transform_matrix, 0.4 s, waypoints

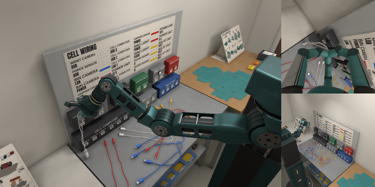R 374 -646 353, 0 -70 -72, -87 -35 34, 0, tips 0 -7 138, 8 4 138, -6 4 138. Base. Camera 676 12 976, -57 -55 -61, -70 72 1
matrix: 0.488 -0.873 0.005 0.374 -0.623 -0.352 -0.699 -0.646 0.611 0.338 -0.716 0.353; gripper: 0.000; thumb: 0.000 -0.007 0.138; index: 0.008 0.004 0.138; middle: -0.006 0.004 0.138
base: 0.000 0.000 0.000

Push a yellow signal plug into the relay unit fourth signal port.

matrix: 0.485 -0.875 -0.002 0.358 -0.667 -0.368 -0.648 -0.631 0.566 0.316 -0.761 0.329; gripper: 0.007; thumb: 0.000 0.006 0.126; index: -0.011 -0.007 0.121; middle: 0.013 -0.007 0.121
